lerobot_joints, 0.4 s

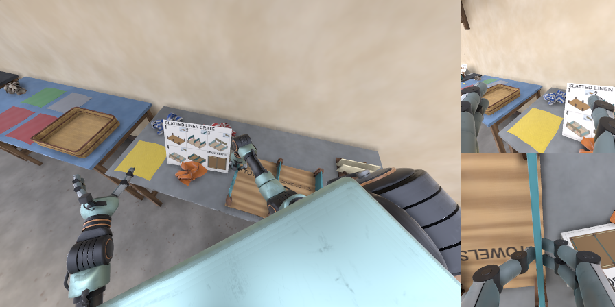R joints 12 3 79 4 -89 -48, 494 -250 139, 4 3 -100, 68 73 5, 3, tips 0 -10 145, 12 10 146, -12 10 146. L joints -25 15 128 1 -15 92, 509 250 434, 99 -11 -5, -11 -98 -17, 126, tips 0 75 145, 12 -74 147, -12 -74 147. Torso joints 931. Base. Head -25 55. Camera 117 -30 903, 52 -24 -82, -42 -91 0
{"right_j1.pos": 12.3, "right_j2.pos": 2.6, "right_j3.pos": 79.3, "right_j4.pos": 4.1, "right_j5.pos": -89.2, "right_j6.pos": -47.6, "right_grip.pos": 2, "right_thumb_x.pos": 0.0, "right_thumb_y.pos": -9.8, "right_thumb_z.pos": 145.0, "right_index_x.pos": 11.5, "right_index_y.pos": 9.7, "right_index_z.pos": 146.4, "right_middle_x.pos": -11.5, "right_middle_y.pos": 10.0, "right_middle_z.pos": 146.4, "left_j1.pos": -25.4, "left_j2.pos": 14.6, "left_j3.pos": 128.4, "left_j4.pos": 1.4, "left_j5.pos": -14.9, "left_j6.pos": 92.3, "left_grip.pos": 100, "left_thumb_x.pos": 0.0, "left_thumb_y.pos": 75.1, "left_thumb_z.pos": 145.4, "left_index_x.pos": 11.5, "left_index_y.pos": -74.1, "left_index_z.pos": 146.5, "left_middle_x.pos": -11.5, "left_middle_y.pos": -74.1, "left_middle_z.pos": 146.5, "t1.pos": 931.5, "forward.pos": 0.0, "left.pos": 0.0, "turn_left.pos": 0.0, "pan.pos": -25.0, "tilt.pos": 54.9}

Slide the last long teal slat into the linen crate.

{"right_j1.pos": 12.4, "right_j2.pos": 2.7, "right_j3.pos": 78.2, "right_j4.pos": 4.2, "right_j5.pos": -88.2, "right_j6.pos": -47.7, "right_grip.pos": 0, "right_thumb_x.pos": 0.0, "right_thumb_y.pos": 5.6, "right_thumb_z.pos": 137.3, "right_index_x.pos": 11.5, "right_index_y.pos": -3.2, "right_index_z.pos": 140.6, "right_middle_x.pos": -11.5, "right_middle_y.pos": -2.1, "right_middle_z.pos": 141.4, "left_j1.pos": -25.4, "left_j2.pos": 14.6, "left_j3.pos": 128.4, "left_j4.pos": 1.3, "left_j5.pos": -14.9, "left_j6.pos": 92.3, "left_grip.pos": 100, "left_thumb_x.pos": 0.0, "left_thumb_y.pos": 75.2, "left_thumb_z.pos": 145.4, "left_index_x.pos": 11.5, "left_index_y.pos": -74.1, "left_index_z.pos": 146.5, "left_middle_x.pos": -11.5, "left_middle_y.pos": -74.1, "left_middle_z.pos": 146.5, "t1.pos": 931.5, "forward.pos": -0.1, "left.pos": -0.1, "turn_left.pos": 0.0, "pan.pos": -24.9, "tilt.pos": 54.9}
